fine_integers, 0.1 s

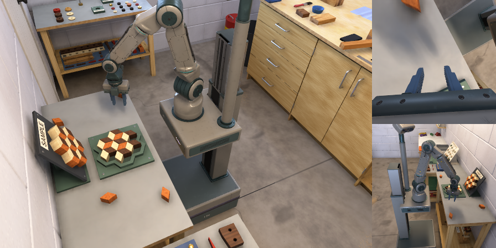R 372 -120 78, 0 0 -100, -89 46 0, 42. Base. Camera 532 963 993, -31 -64 -71, -91 42 2
37240,-12042,7817,-16319,26813,62,4161,0,0,0

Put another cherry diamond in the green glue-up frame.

35849,-17976,7810,-16449,26807,59,4161,9,2,4
